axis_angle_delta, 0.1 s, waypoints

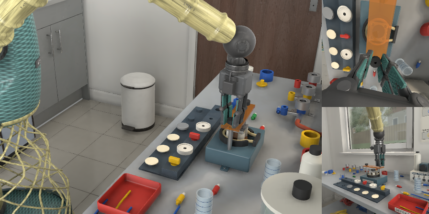R 870 -368 163, 0 0 -100, 83 -56 0, 24. Camera 679 -1482 747, -1 90 -45, 100 2 1

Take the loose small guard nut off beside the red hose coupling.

position: -0.1 -0.1 0.2; rotation: 0.00 -0.02 1.00 28.0; gripper: 1.7
